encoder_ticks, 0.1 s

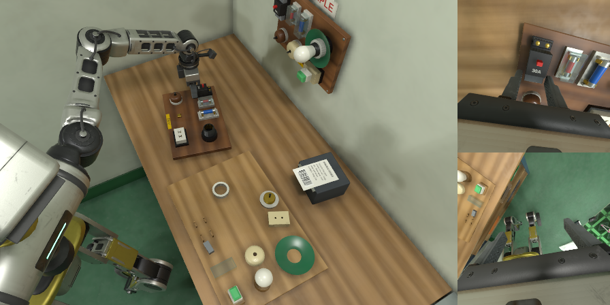R joints 149 45 -117 106 -48 97 -126, 352 -196 331, 0 0 -100, 0 -100 0, 110. L joints 60 112 -86 75 -72 70 -15, 165 695 49, 0 0 -100, 43 -90 0, 43. Torso joints 350. Base. Camera 499 -152 933, -13 55 -82, 98 22 -1
3740,2555,721,3253,1507,3154,617,110,2731,3328,1064,2906,1228,2839,1883,43,350,0,0,2048

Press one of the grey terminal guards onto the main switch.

3740,2556,721,3254,1506,3153,617,110,2729,3333,1073,2909,1226,2848,1884,48,350,0,0,2048
